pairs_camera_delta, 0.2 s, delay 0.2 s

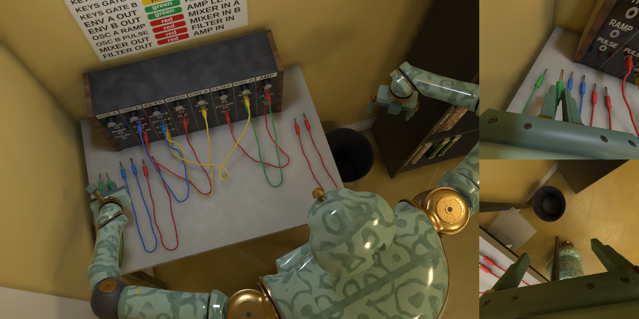R 476 -150 1427, 6 36 93, 97 20 -14, 110. L -412 88 1427, -26 -41 87, 92 -39 9, 12. Base. Camera 2227, -6 -36 -93

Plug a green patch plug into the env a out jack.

R: position x=+0 y=+0 z=+0 | L: position x=+65 y=-45 z=-58 rotation rx=+0.3 ry=+1.1 rz=+2.0 grip=-12 | base forward=+0 left=+0 turn_left=+0.0
